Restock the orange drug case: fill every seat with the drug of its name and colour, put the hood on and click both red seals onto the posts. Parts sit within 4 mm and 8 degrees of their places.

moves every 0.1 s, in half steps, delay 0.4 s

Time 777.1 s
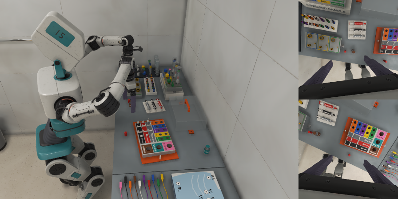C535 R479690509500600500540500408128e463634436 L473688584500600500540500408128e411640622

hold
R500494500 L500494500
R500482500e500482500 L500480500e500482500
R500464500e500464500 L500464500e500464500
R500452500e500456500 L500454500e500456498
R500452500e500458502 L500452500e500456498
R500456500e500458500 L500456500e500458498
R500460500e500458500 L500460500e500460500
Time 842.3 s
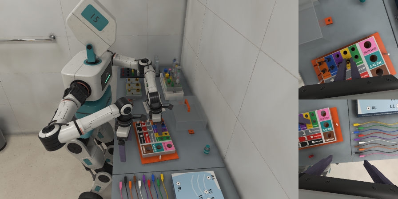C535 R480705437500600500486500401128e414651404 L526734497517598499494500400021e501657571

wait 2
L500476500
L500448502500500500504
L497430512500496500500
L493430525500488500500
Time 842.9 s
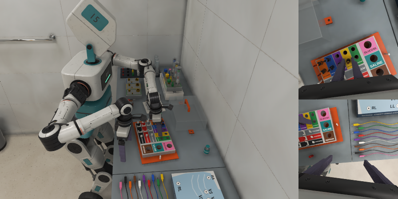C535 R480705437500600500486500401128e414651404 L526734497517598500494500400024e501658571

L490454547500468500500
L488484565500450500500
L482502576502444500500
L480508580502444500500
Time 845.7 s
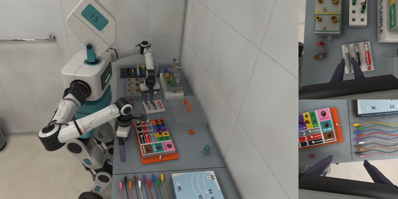C535 R480705437500600500486500401128e414651404 L507735574494598520597500525028e500653634

hold
L500504500
hold
L500500500500500500485
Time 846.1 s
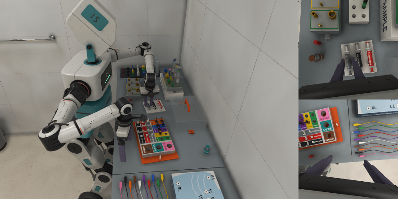C535 R480705437500600500486500401128e414651404 L507740574495598520597500525028e500655633

hold
hold
hold
hold
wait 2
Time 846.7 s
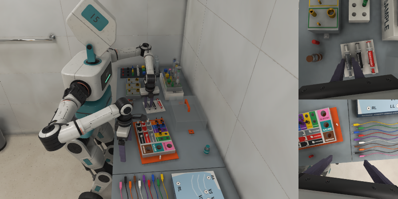C535 R480705437500600500486500401128e414651404 L507741574495598520597500525027e500656633

hold
L500474496
L501450492500504500500
L502446482500522500500
L501454474502542500500
L504466468502554500500
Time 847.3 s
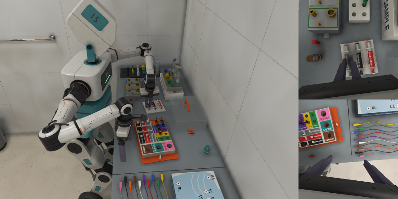C535 R480705437500600500486500401128e414651404 L507739574495598520597500525016e500655633

L507476463500562500500
L505482460500564500500
L505484458500564500500e508482465
L505486456500564500500
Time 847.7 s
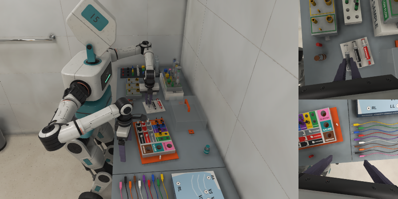C535 R480705437500600500486500401128e414651404 L508728569501598521600500497016e502649628

L505488456500564500500
L506490454498564500500
L504490452498566500500
L504492454500566500500
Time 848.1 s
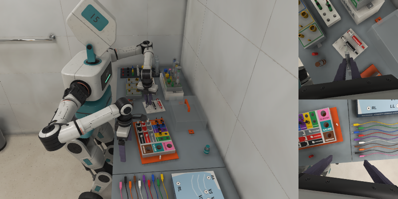C535 R480705437500600500486500401128e414651404 L509725560510598518587500450016e504646621

L504494454500564500500
L504496454500564500500
L504494454500564500500
L502494452500564500500
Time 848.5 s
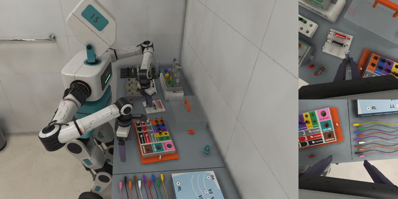C535 R480705437500600500486500401128e414651404 L509723551517598512557500418016e505646616

L502496452500566500500
L500498450500566500500
L500502448500564500500e503498478
L500506452498564500500e502502484
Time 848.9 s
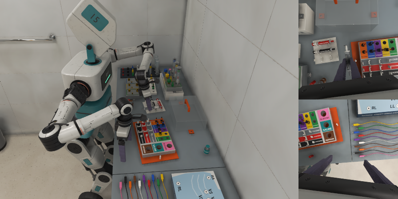C535 R480705437500600500486500401128e414651404 L510721539521598501505500400016e505646612

L501506458498566500500
L499508460500566500500
L499508458500564500500
L497510457500564500500
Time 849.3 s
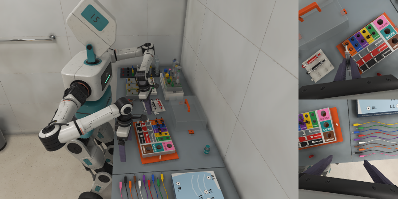C535 R480705437500600500486500401128e414651404 L510722529519598492462500407016e506646608

L499510460498566500500
L498510466498564498500
L497512471500556498500
L499520476500536500500
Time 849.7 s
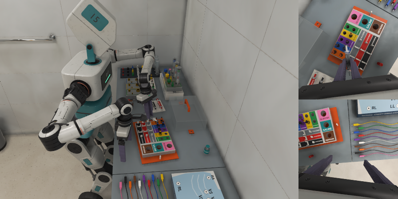C535 R480705437500600500486500401128e414651404 L510724519512598483419500441016e507650604

L500526480500516500500
L499518488
L499506496
hold
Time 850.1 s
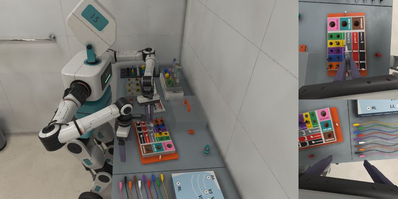C535 R480705437500600500486500401128e414651404 L509727512504598480403500477016e507654600

hold
L502504502500500496500
L504510502501500494500
L502518502500500496500
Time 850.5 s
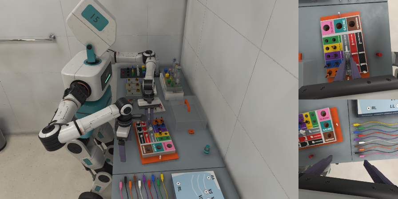C535 R480705437500600500486500401128e414651404 L509729510504598480402500479016e507655599

L500524502
L500516500
hold
L500500500
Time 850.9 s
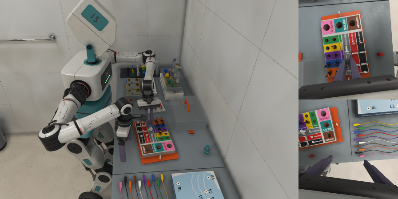C535 R480705437500600500486500401128e414651404 L510732511507598480402503479016e507656599

hold
hold
L500502500
L500502500502500500505
L500502500
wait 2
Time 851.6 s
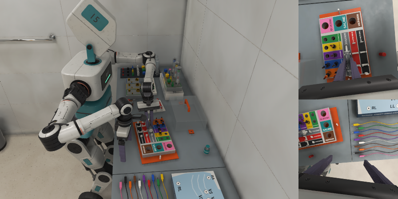C535 R480705437500600500486500401128e414651404 L510734511507598480402503480016e507657599

hold
hold
hold
hold
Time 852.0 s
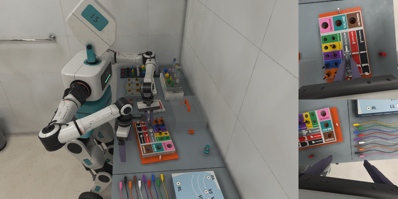C535 R480705437500600500486500401128e414651404 L510734511507598481402503480021e507657598

L500488502
L499474506500500500507
L501452512498500502500
L502438518497494506500
L507456527501470508500
L510482533503446506500
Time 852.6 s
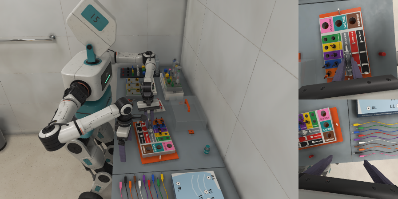C535 R480705437500600500486500401128e414651404 L510731511507598481402503480021e507655599

L513496540503436504500
L516502546501434504500
L516504550501434504500
L516504550503432504500e495484522
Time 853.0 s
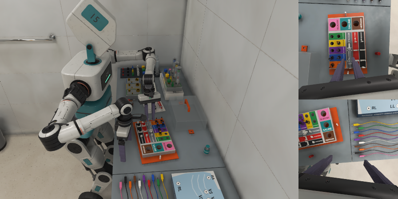C535 R480705437500600500486500401128e414651404 L511722518508598483412499453028e507650604

L514504550503432504500
L514502550503434504500
L514502548503434504500
L512504546503434504500
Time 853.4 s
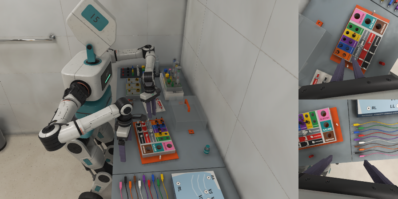C535 R480705437500600500486500401128e414651404 L515723529512599490446498416028e506648610

L512504546503434504500
L512502546501434504500
L512502550500434504500
L513504554500434504500
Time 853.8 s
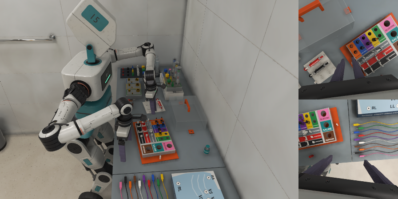C535 R480705437500600500486500401128e414652404 L518724539512599498494499400028e505647615

L515504556500434504500
L513504554498434504500
L514506552498434504500
L514510552498434504500e485498540
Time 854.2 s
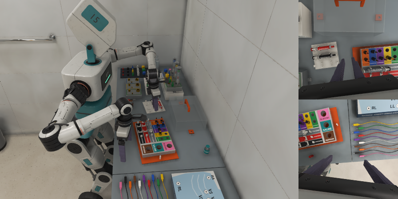C535 R480705437500600500486500401128e414652404 L521724551508600503543499410028e504647621

L514512552498434504500
L514514552498434502500
L512518548496434501500
L513518542496434501500
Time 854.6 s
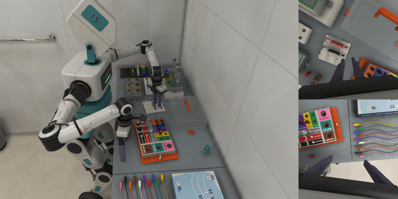C535 R480705437500600500486500401128e414651404 L524726561504600504578499438028e501648630

L513518542496434501500
L511518540496438500500
L510516533498450500500
L507512525498466500500
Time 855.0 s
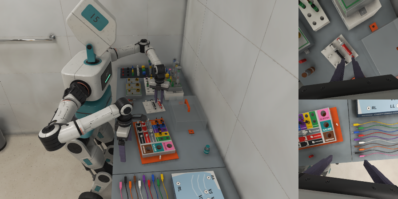C535 R480705437500600500486500401128e414651404 L527730573500600502599500490028e497650638

L504506513498482500500
L500502502500494500500
L500500500
hold
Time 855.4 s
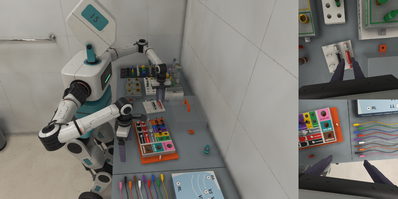C535 R480705437500600500486500401128e414651404 L529732579500600500598500522028e494653644

L500502500
L500512500
L498522500
L500526500
L500526500
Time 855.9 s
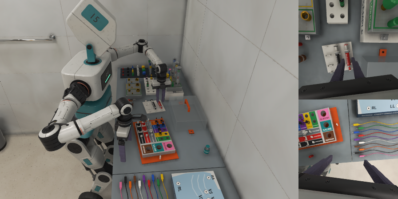C535 R480705437500600500486500401128e414651404 L529733580500600500597500525028e493653645

L498526500
L500522498e502502496
L500514500
hold
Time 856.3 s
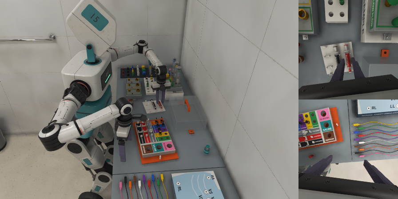C535 R480705437500600500486500401128e414651404 L529738580500600500597500525028e494655644

hold
L500500500500500500485
hold
hold
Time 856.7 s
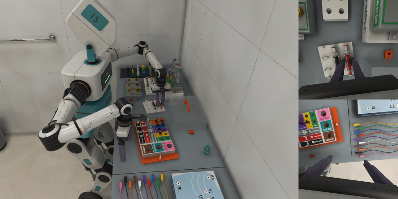C535 R480705437500600500486500401128e414651404 L529741580500600500597500525028e494656644

hold
hold
hold
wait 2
L499474496
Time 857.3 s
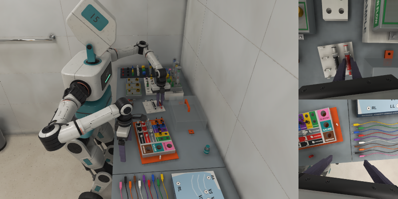C535 R480705437500600500486500401128e414651404 L529742580500600500597500525016e494656644

L497448492500504500500
L494442481500522500500
L488452470500542500500
L485462460500556500500
L484472454500562500500
L480480447500564500500
